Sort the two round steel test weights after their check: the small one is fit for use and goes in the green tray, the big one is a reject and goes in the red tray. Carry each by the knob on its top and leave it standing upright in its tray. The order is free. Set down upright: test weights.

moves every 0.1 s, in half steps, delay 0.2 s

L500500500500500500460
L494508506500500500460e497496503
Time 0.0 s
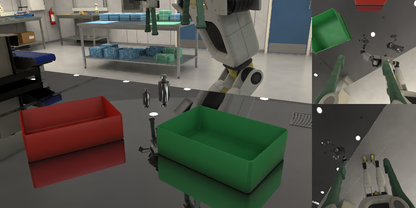C521 R492551633500600500471500596124e490448705 L531530510500600500471500596124e601444534

L486518517500500500460e491498503
L473534532
L459550546500502500460
L450562555500504500460
L448566559501504501468
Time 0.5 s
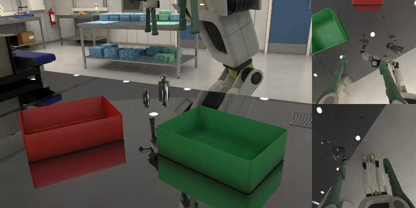C521 R492550633500600500471500596124e491448705 L524539518501600500472501596082e596446533

L448564559
L448564559501502501500
L448564559
L446564559500504503500
L446566559e431540484
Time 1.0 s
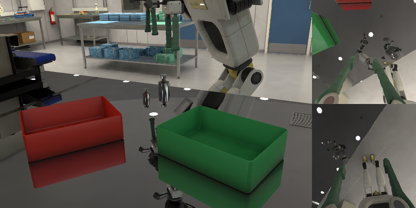C521 R492551633500600500471500596124e491448705 L510557534501600500474501597058e580450530

L447566557501502501500e429552479
L450566555501502501500e428556484
L449566556501504501500e428558489
L451568556e428568489
L453570555501502501500e429568496
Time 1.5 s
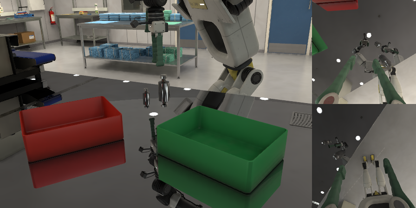C521 R492551632500600500471500596124e491448705 L497573548501600500477501597058e559463527

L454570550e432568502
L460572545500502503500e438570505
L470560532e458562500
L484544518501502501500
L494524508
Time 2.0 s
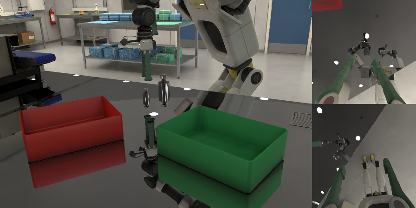C521 R492551633500600500471500596124e490448705 L485593561501600500479500598058e541481528

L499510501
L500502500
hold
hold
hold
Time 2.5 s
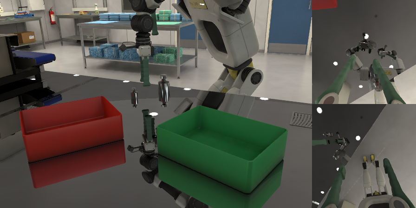C521 R492551633500600500471500596124e490448705 L484596561500600500479500598058e539483528

hold
L499500482
L496504462
L495508435
L492510415
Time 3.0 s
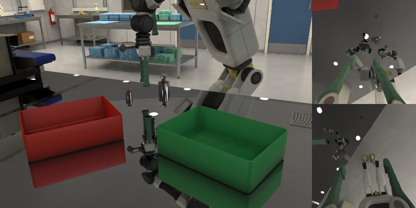C521 R492551633500600500471500596124e490448705 L484596557500600500479500598058e541484527

L492514409
L492520418
L495532446
L497542477
L499538493
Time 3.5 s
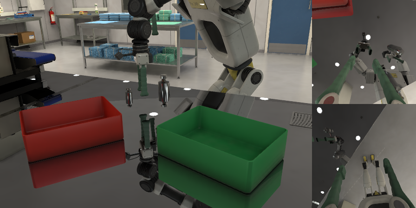C521 R492551632500600500471500596124e490448705 L482602536500600501479499598058e545487523

L499524499
L501512501
L501504501
hold
hold
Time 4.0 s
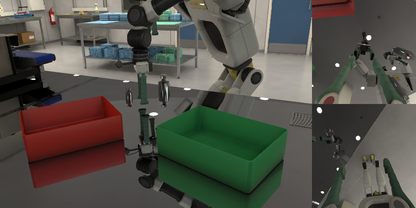C521 R492551633500600500471500596124e490448705 L482607536500600500479500598058e544490523

L491490514
L483480531
L470468552
L461460569e461482535
L457454576e460492534
L458456575e460498534
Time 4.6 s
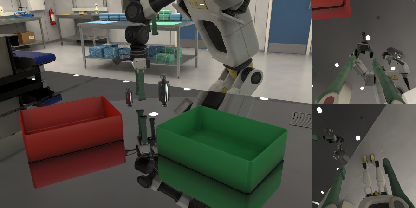C521 R492551632500600500471500596124e491448705 L476601546500600500479500598058e538487528

L465470559e464498532
L477488542e473510521
L480492534e480532508
L480492534e480558500
L486502528e483576497
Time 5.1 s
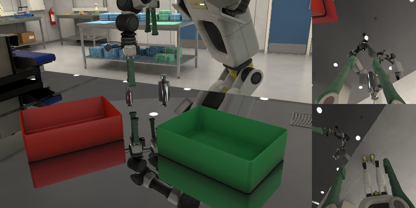C521 R492550633500600500471500596124e490448705 L468593560500600500479500598058e529489534

L488514520e487570498
L496522510e492552500
hold
L499502501
L499500501
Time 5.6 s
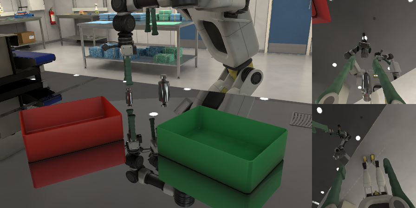C521 R492551632500600500471500596124e490448705 L465596566500600500479500598058e526504534

hold
hold
hold
hold
L500514500
L499528501e503528497
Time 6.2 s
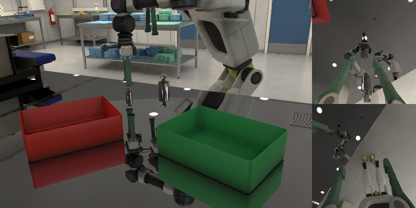C521 R492551632500600500471500596124e490448705 L465596566500600500479500598058e526504534

L499540501e499542499
L499542499e501538499
L500532500e500528500
L500518500e506518497
L501510501
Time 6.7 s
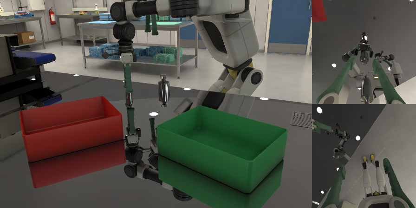C521 R492550632500600500471500596124e491448705 L464605566500600500479500598058e525512534

hold
hold
hold
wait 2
L500500500501500501460
L500500500501500501460
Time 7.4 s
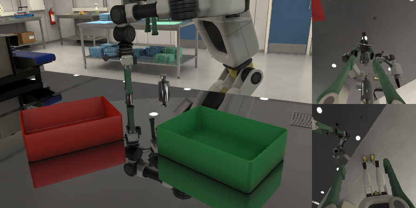C521 R492551633500600500471500596124e490448705 L465606566500600500479500598058e525513534

L500500500500500500460
L500500500500500500460
L500500500500500500460
hold
hold
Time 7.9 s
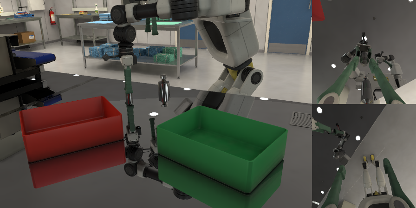C521 R492551633500600500471500596124e490448705 L464606566499600501479499598026e526514533

hold
hold
hold
L500496500
L500488500
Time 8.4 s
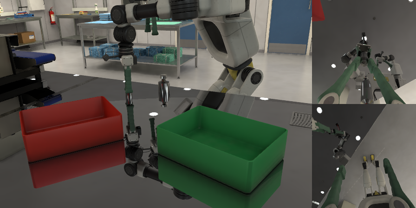C521 R492551632500600500471500596124e490448705 L465606566500600501479499598025e526514533

L500486500
hold
L500496500
hold
hold
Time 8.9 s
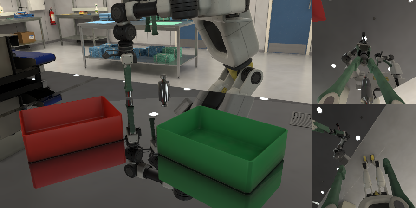C521 R492551633500600500471500596124e490448705 L465604566500600501479499598025e526512533

hold
L501486499499500499500e497482503
L504474490e501466499
L516466470e520452483
L532466447e541444468
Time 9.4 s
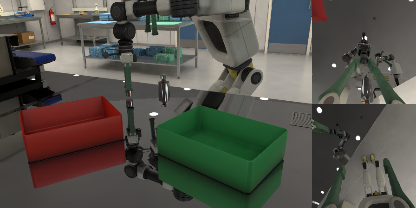C521 R492551633500600500471500596124e490448705 L465601564500600500479500598025e526509533

L542466425e556438460
L548468414e563436461
L550470411e565436467
L549470410e568438470
L552474410e564454474
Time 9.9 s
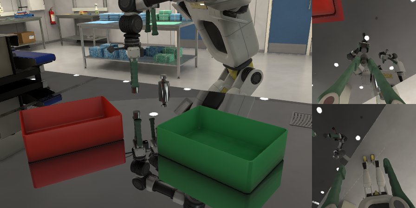C521 R492550632500600500471500596124e490447705 L476593545500600500479500598025e541492524

L550470411e561464477
L549474410e562468478
L553478409e558474482
L550476409e554482484
L549476410e548480489
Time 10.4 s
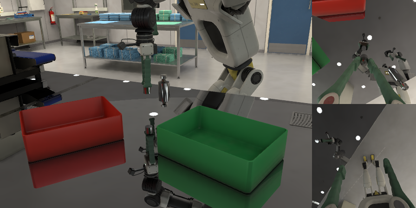C521 R492551632500600500471500596124e490448705 L491586521500600501479499598025e559482517

L552478410e547482491
L550478409e544490491
L550480409e535484496
L550480409
L550480409
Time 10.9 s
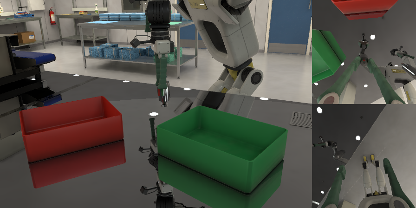C521 R492550632500600500471500596124e490448705 L506580493500600501479499598025e572479514

L553484409
L550488409
L552492407
L552496407
L550500409
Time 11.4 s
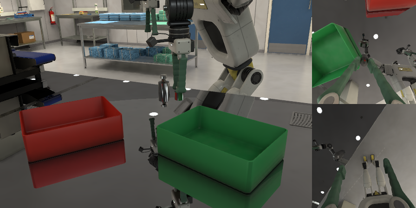C521 R492551632500600500471500596124e490448705 L520577470500600501479499598025e576479513

L550508409
L550518409
L549530410
L546542416e463564491
L537556430e476568493
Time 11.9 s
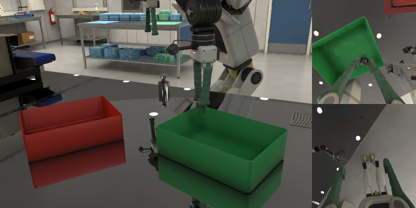C521 R492551633500600500471500596124e490448705 L534580445500600501479499598025e566489513

L530566445e492570491
L522568462e502562490
L512564477
L504556490
L501546496
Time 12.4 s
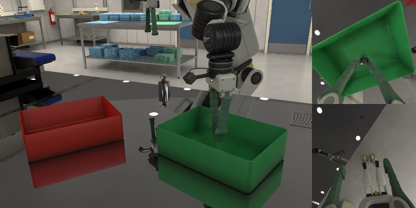C521 R492551632500600500471500596124e490448705 L542597432501600501480500598025e562507511

L500532497
L500520500
hold
hold
hold
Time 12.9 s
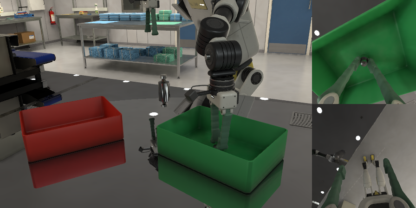C521 R492551633500600500471500596124e490448705 L542605432500600500479500598025e563512511

hold
L500502500500500500540
L500502500500500500540
L500502500500500500540
L500502500500500500540
L500502500500500500532
L500500500
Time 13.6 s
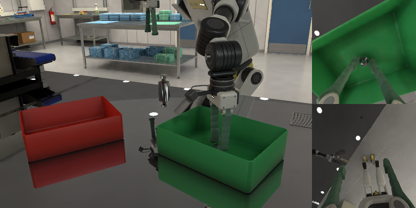C521 R492551632500600500471500596124e490448705 L542605432500600500479500598057e563513510

hold
hold
L500488500
L500470500
L497454508
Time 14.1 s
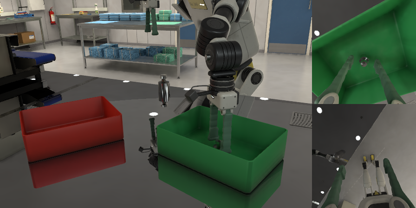C521 R492551632500600500471500596124e490448705 L542604432500600500479500598068e563512510

L494444523500504503500
L493440532501506504500
L491450542501506504500
L490466552501506504500
L487476558501506504500
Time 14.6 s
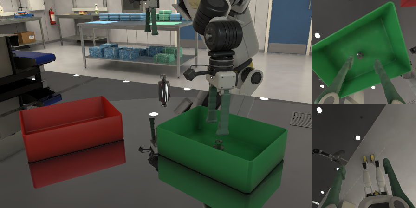C521 R492551633500600500471500596124e490448705 L540590440496600500483500599068e570494510

L485480562501508504500
L482480571501508504500
L481482578501508504500
L478484589503510506500
L476486599504510507500
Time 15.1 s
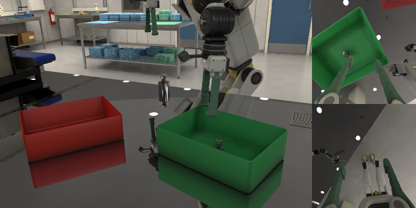C521 R492551633500600500471500596124e490448705 L535585456492600500490499599068e588483510

L476488602503510509500
L476492604503512509500
L475494606504512507500
L475494603503510506500
L475496603501510507500
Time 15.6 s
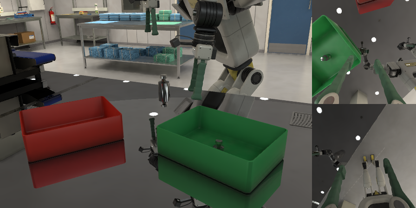C521 R492551633500600500471500596124e490448705 L528582484485599502500498600068e605486510

L475496606503512509500
L475498606504512507500
L475498603504512507500
L475500603504512507500
L473498604503510509500
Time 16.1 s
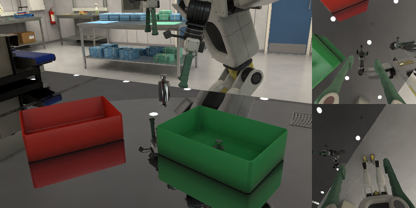C521 R492551632500600500471500596124e491448705 L521581513478598504511498599068e609489510

L475500606503510509500
L475500606503512509500
L473500604503512509500
L473502604503512509500
L473504604504512507500
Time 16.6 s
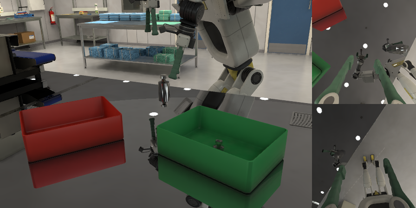C521 R492551633500600500471500596124e491448705 L514580542472596507521500598068e601481511

L473504604504512507500
L472504606503512509500
L472508606503510509500
L474512602503508506500e398478530
L476518596e391484537
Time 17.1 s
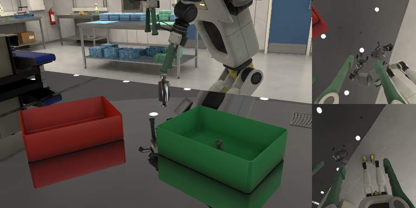C521 R492551632500600500471500596124e491448705 L507582570466593510531501595068e578469518

L482522573504502501500e412492536
L490522544
L494514520
hold
L499502501
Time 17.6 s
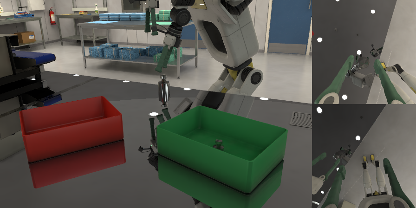C521 R492551633500600500471500596124e490448705 L503586586465593512533500594068e557466526

hold
hold
hold
L501516499
L501534499
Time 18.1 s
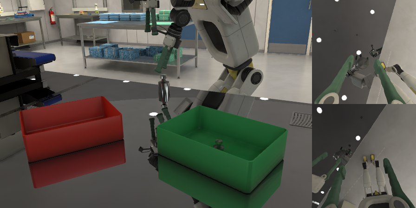C521 R492551633500600500471500596124e490448705 L502587587465593513533500594068e557467525

L500544500
L500544500e477546488
L500534500e486548486
L501522499e496534487
L501510499e500520492
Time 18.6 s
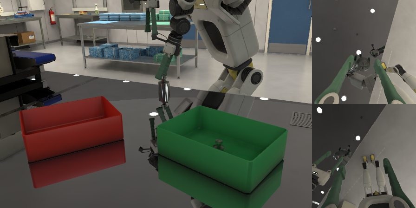C521 R492551632500600500471500596124e490448705 L502597587465593513533500594068e552476523

L500502500
hold
hold
L500500500500500500460
L500500500500500500460
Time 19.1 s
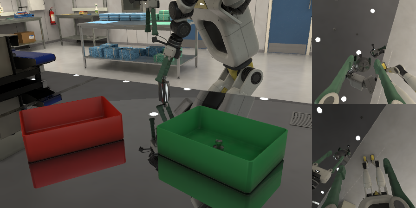C521 R492551633500600500471500596124e490448705 L503598586465593513533500594068e552479522

L501500501500500500460
L501500501500500500460
L500500500500500500460
L500500500500500500490
L500500500500500500490
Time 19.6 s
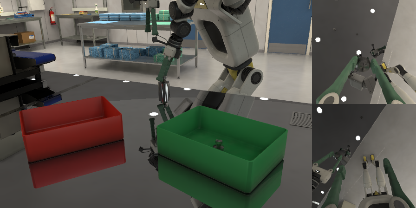C521 R492551633500600500471500596124e490448705 L503598587465593513533500594043e552479522

L500500500500500500490
L500498500
L500490500
L500480500
L499480501
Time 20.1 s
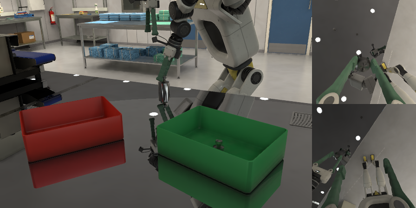C521 R492551632500600500471500596124e490448705 L503598586465593513533500594042e552479522

hold
L503488500
L501488499
hold
L500492500
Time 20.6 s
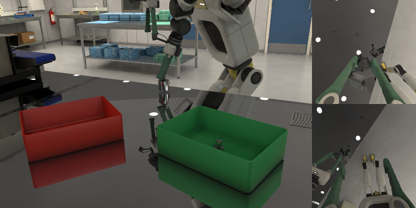C521 R492551632500600500471500596124e490447705 L503595586465593513533500594042e553477522

L499482499
L494470489
L483458469
L474452447500498500500
L463448427499494501500
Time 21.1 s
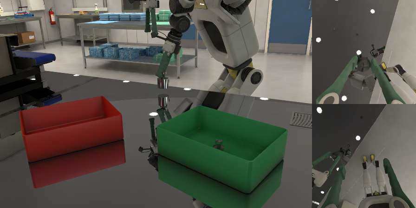C521 R492551633500600500471500596124e490448705 L501590583465593513533499594042e559474521

L457448416499492501500
L454448413499492501500
L453450412499494501500
L453450412499492501500
L454450410499492501500
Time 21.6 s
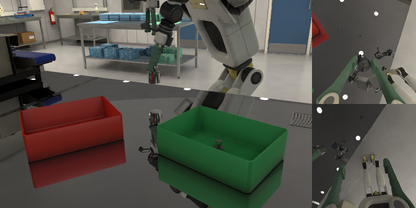C521 R492551632500600500471500596124e490448705 L489578561464593511528499596042e574472517

L454450413499492501500e508498500
L453452412497492500500
L453454412499494501500
L454452410499494501500
L456452412499492501500
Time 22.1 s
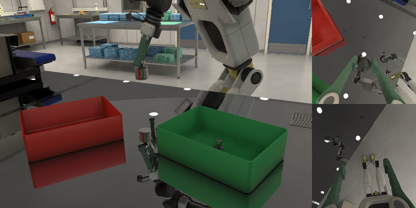C521 R492551632500600500471500596124e490447705 L475565533464593509521499598042e575471517

L453452412497492500500
L453452412497492500500
L453452412499492501500
L454454410499492501500
L454452410499492501500
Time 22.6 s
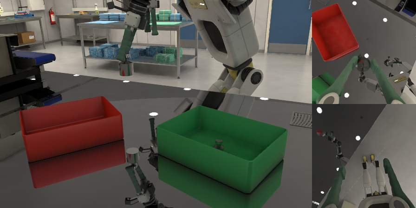C521 R492551632500600500471500596124e490447705 L464555511464593507515499599042e566467521

L453454412497492500500
L454460413496492501500e423502542
L457484416496492501500e426524533
L460514419497492503500e426552522
L468552433499492501500e442568506
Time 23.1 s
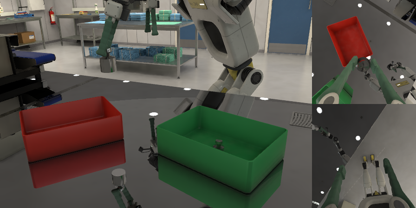C521 R492551633500600500471500596124e490448705 L450547485463593504509499600042e545470530

L479580450497492500500e462570495
L488598467497490500500e479564487
L493598479499490501500e487564487
L499596487499492501500e493562487
L502594490499494499500e492554491
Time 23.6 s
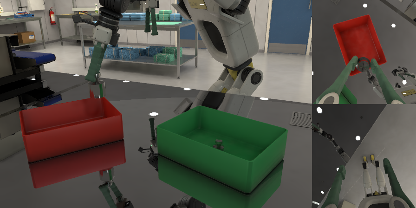C521 R492551632500600500471500596124e490448705 L445572475462593501502500600042e534490530

L501582493500496500500
L503570497500496500500
L503554497
L504542501
L503526500
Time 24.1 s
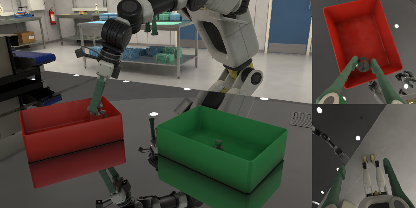C521 R492551632500600500471500596124e491448705 L445594473463593500499500600042e532504528

L503516500
L503504500
hold
hold
hold
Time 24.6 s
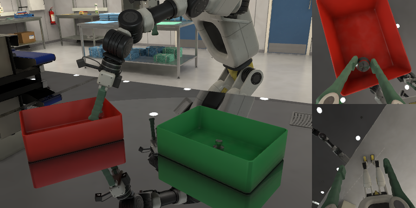C521 R492551632500600500471500596124e491448705 L445597473462593500499500600042e532507528

L500494500
hold
hold
hold
L501494501
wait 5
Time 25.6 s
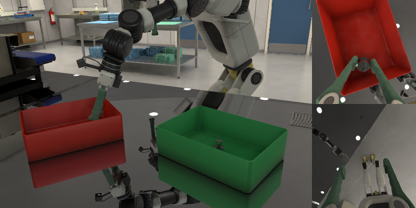C521 R492551632500600500471500596124e491448705 L445597473462593500499500600042e532507528

hold
hold
L501498501500500500540
L501498501500500500540
L501498501500500500540
L501500501500500500540
L501502499500500500535
L500502500
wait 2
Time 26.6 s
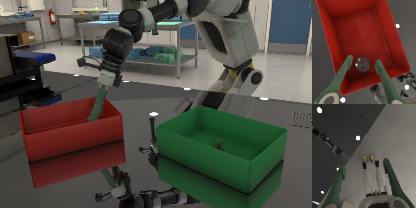C521 R492551632500600500471500596124e490448705 L445597473462593500499500600090e532507528

hold
L501492499
L501482499
L500460500
L500436500
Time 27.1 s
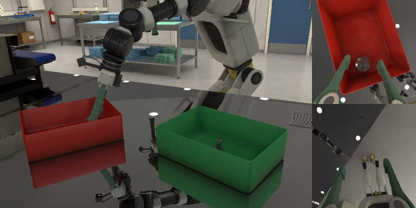C521 R492551632500600500471500596124e491448705 L445595473462593500499500600090e532505528

L500428500
L501436501
L499454501
L499470499
L499484499
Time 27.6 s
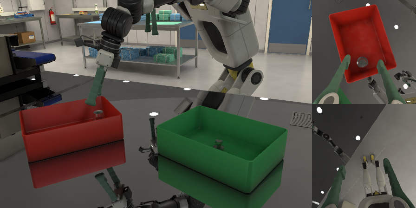C521 R492551633500600500471500596124e491448705 L445579474462593500499500600090e533495529

L500494500
hold
hold
hold
hold
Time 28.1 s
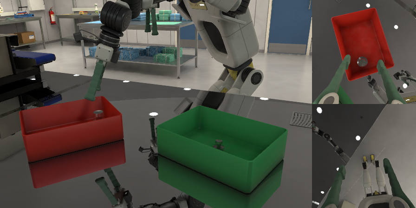C521 R492551633500600500471500596124e491448705 L445577473462593500499500600090e533494529

hold
hold
hold
hold
hold
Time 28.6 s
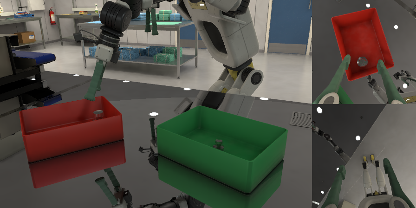C521 R492551633500600500471500596124e491448705 L445577473462593500499500600090e533494529

done
